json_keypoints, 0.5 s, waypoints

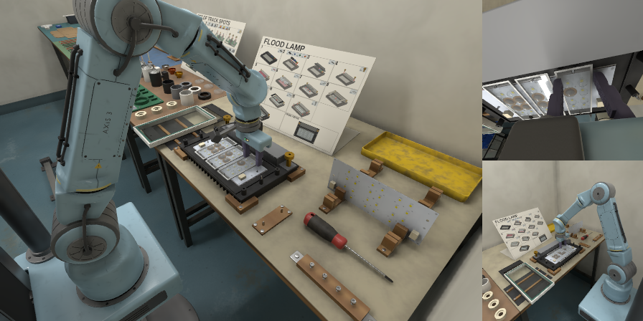R 490 -1 49, 0 0 -100, -1 -100 0, 43. Base. Camera 99 -479 499, 48 63 -61, 78 -63 -3
{"arm": {"points": [490.3, -1.0, 168.6, 490.1, 30.3, 48.5, 489.6, -32.9, 48.7]}, "base": [0.0, 0.0, 0.000]}

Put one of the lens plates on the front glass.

{"arm": {"points": [491.2, -1.3, 167.4, 490.9, 8.0, 47.4, 490.7, -12.0, 47.5]}, "base": [0.0, 0.2, 0.000]}
